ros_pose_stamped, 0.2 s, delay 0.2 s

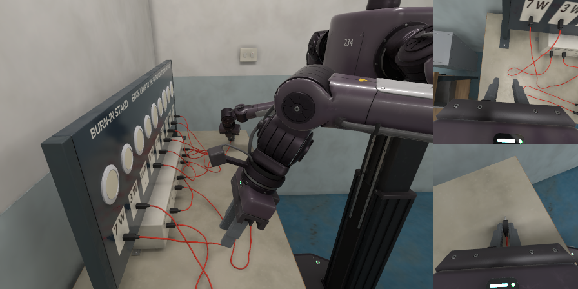R 371 -576 32, -17 -51 -84, -95 31 0, 12. L 466 345 258, 41 0 -91, 0 -100 0, 30. Base. Camera 495 669 596, -3 -90 -43, -100 3 -1
right_pose: {position: {x: 0.3711, y: -0.5761, z: 0.0321}, orientation: {x: 0.564, y: -0.776, z: 0.166, w: 0.227}}
right_gripper: {position: 0.0120}
left_pose: {position: {x: 0.4663, y: 0.3447, z: 0.2581}, orientation: {x: -0.978, y: 0.000, z: -0.209, w: 0.000}}
left_gripper: {position: 0.0300}
base: {forward: 0.0000, left: 0.0000, turn_left: 0.000}

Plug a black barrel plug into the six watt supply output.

right_pose: {position: {x: 0.3676, y: -0.4960, z: 0.0759}, orientation: {x: 0.697, y: -0.659, z: 0.205, w: 0.192}}
right_gripper: {position: 0.0000}
left_pose: {position: {x: 0.4653, y: 0.3454, z: 0.2583}, orientation: {x: -0.978, y: 0.000, z: -0.209, w: 0.000}}
base: {forward: 0.0001, left: 0.0000, turn_left: 0.000}
